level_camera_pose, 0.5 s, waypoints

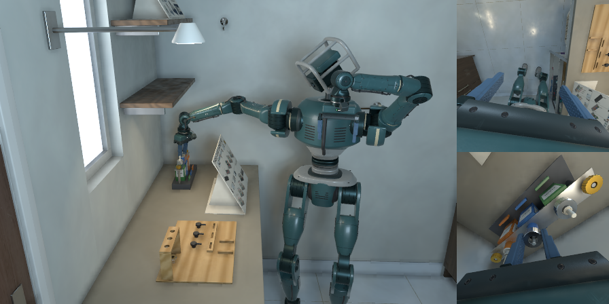R -267 727 2020, -12 99 7, -52 0 -85, 32. L 388 422 1327, 0 100 0, -94 0 33, 110. Base. Camera 1683, 0 34 94, 100 1 0
R433682755488599507448500415032 L597606582500600500406500533110 B500500500

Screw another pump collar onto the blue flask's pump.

R433683755487599508448500415000
